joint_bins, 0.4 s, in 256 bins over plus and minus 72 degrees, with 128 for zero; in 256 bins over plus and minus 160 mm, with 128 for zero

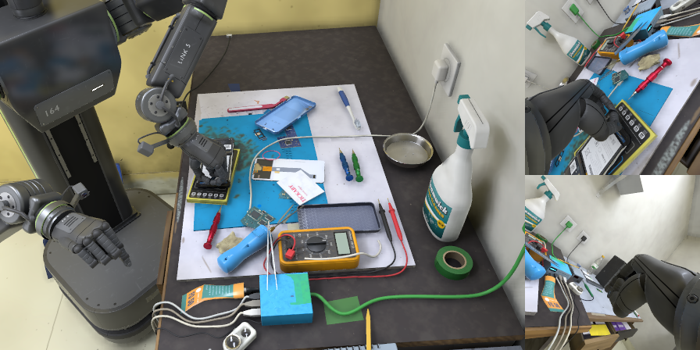R joints 23 40 -20 125 13 -51 34, 577 -190 117, 68 14 -71, 70 15 70, 0, tips 18 37 68, 15 40 104, 5 36 62, -8 34 55, -19 33 50. L joints 121 16 -129 115 72 -71 126, 491 67 42, 0 0 -100, -91 -42 0, 0, tips 15 -33 90, 16 -43 92, 5 -36 62, -8 -34 55, -18 -33 50. Torso joints 541. Camera 1048 -332 707, -51 51 -69, 73 68 -5

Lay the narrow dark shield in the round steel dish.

128 128 128 128 128 128 128 0 128 128 128 128 128 128 128 128 128 128 128 128 128 128 128 128 128 128 128 128 128 128 1 129 125 126 129 131 126 128 128 125 128 128 124 129 128 126 128
